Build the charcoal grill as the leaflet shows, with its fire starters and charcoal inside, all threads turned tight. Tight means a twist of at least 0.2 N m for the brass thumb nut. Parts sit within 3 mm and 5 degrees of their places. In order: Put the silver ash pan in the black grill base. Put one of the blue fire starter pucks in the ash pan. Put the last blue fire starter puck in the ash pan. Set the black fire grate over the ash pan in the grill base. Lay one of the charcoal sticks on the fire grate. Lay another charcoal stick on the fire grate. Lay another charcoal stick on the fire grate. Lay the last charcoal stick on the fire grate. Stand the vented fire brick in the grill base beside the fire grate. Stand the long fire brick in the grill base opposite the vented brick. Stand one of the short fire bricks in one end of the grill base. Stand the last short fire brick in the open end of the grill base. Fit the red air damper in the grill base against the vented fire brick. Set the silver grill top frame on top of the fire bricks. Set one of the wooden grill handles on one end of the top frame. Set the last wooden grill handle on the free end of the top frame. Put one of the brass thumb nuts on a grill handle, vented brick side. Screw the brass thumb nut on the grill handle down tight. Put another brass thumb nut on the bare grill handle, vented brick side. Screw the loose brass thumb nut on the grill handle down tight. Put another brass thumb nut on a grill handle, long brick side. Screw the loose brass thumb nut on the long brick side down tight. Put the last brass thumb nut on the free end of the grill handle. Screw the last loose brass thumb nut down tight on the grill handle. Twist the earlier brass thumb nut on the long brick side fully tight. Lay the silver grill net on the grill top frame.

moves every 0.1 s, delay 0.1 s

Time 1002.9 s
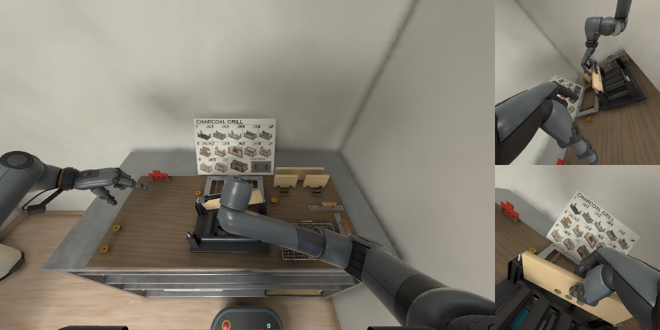C545 R481630339488599506494493600008t517535623i525559624m506559623r486542557e570610279 L397616328528595514415531458071t517513622i529395624m506456575r487460566e377583229 E500545

R503489500500500509500e510500494
R502490499500501509500e510500494
R503491499500501508500
R503491499500500507500
R502491499500500507500
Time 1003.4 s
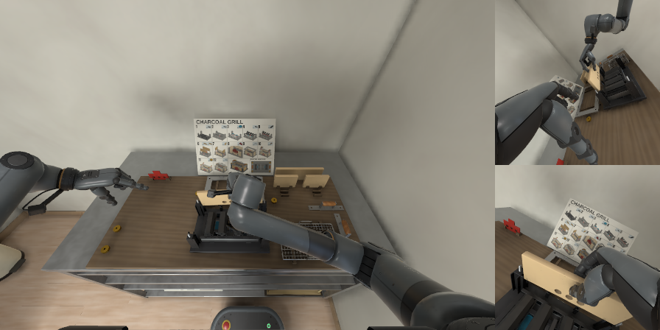C545 R482625339473596506495493600008t517535623i525559624m506559623r486542557e575611276 L397616328528595514415531458071t517513622i529395624m506456575r487460566e378583229 E500545

R501494499500501506500
R501496500500501504500
R501497500500500502500
hold
R500499500500500501500
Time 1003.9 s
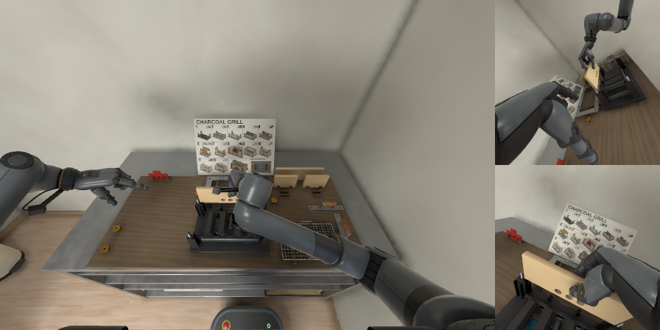C545 R482624339466594506496493600008t517535623i525559624m506559623r486542557e576612274 L397616328528595514415531458071t517513622i529395624m506456575r487460566e378583229 E500545

R500499500
hold
hold
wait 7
R500500499499500498500
R499502498499499497500
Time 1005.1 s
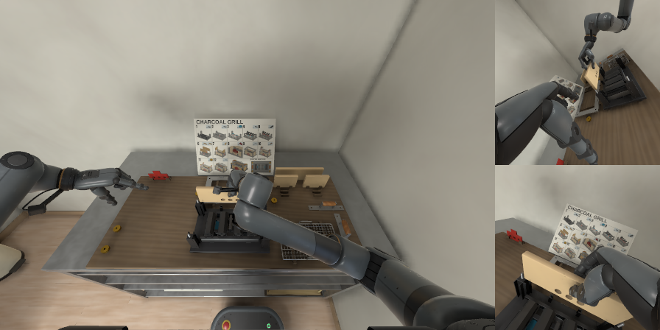C545 R482624339467594505497493600008t517535623i525559624m506559623r486542557e576612274 L397616328528595514415531458071t517513622i529395624m506456575r487460566e377583229 E500545

R499502499499499497500
R500502500
hold
hold
hold
hold
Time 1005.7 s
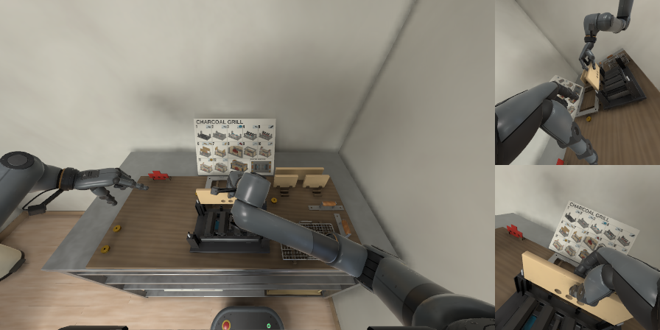C545 R482625339469595504495494600008t517535623i525559624m506559623r486542557e575611275 L397616328528595514415531458071t517513622i529395624m506456575r487460566e378583229 E500545

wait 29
R500500500500501501500
hold
R500501500
R501502499
R501504499
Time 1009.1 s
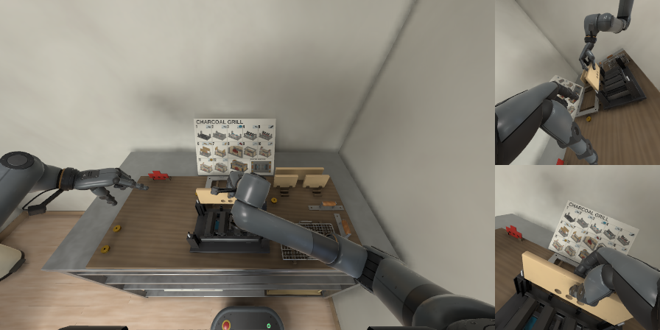C545 R481626339469595504496494600008t517535623i525559624m506559623r486542557e575612274 L397616328528595514415531458071t517513622i529395624m506456575r487460566e378583229 E500545

R500504500
R500504500
R500504499
hold
hold
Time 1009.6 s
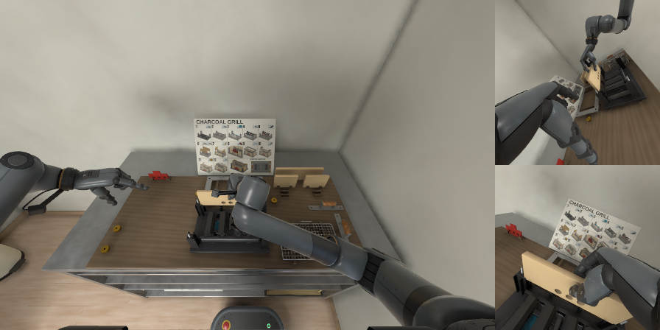C545 R481628339468595504496494600008t517535623i525559624m506559623r486542557e576612273 L397616328528595514415531458071t517513622i529395624m506456575r487460566e378583229 E500545

hold
R500500500
hold
hold
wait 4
R501508500
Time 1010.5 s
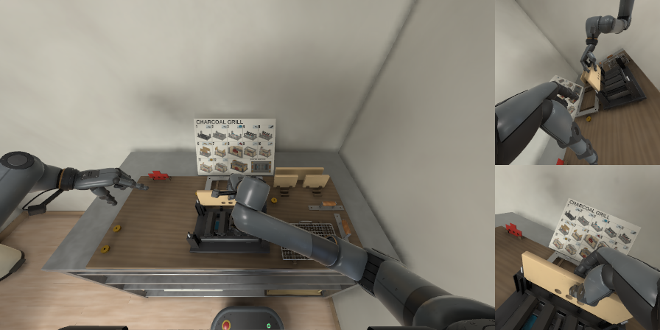C545 R481628339469595504496494600008t517535623i525559624m506559623r486542557e576612273 L397616328528595514415531458071t517513622i529395624m506456575r487460566e378583229 E500545

R501517500
R501522499
R500522499
R500523500
R500522500e503502495
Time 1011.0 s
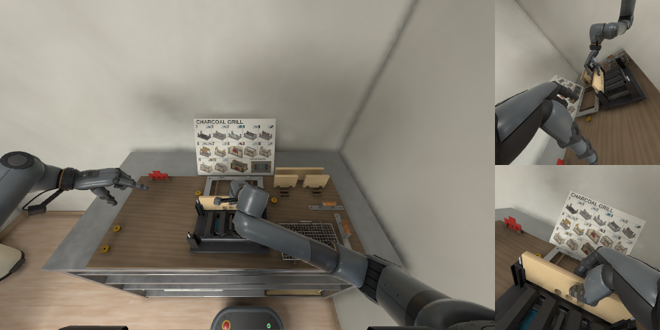C545 R482639339469595504496494600008t517535623i525559624m506559623r486542557e576614270 L397616328528595514415531458071t517513622i529395624m506456575r487460566e378583229 E500545

R500520499e503501496
R501516500
R501510500
R500505499
R500502499
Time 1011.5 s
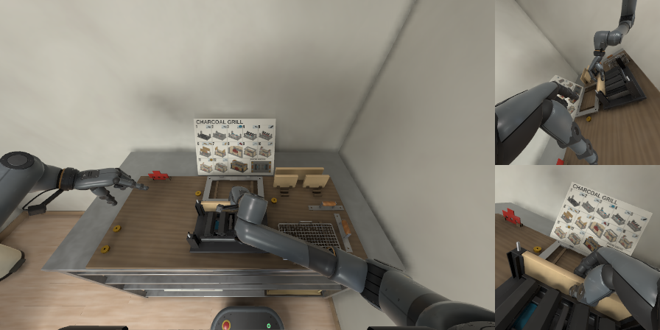C545 R482647339468595504496494600008t517535623i525559624m506559623r486542557e577615268 L397616328528595514415531458071t517513622i529395624m506456575r487460566e378583229 E500545

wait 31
Rt505531485i499485494m500485492
R500500500t502516495i499493498m500492497
Rt500499500i500501500m500499500
Rm500501500
Rt500499500i500502500m500502500
Rt500499500i500502500m500502500
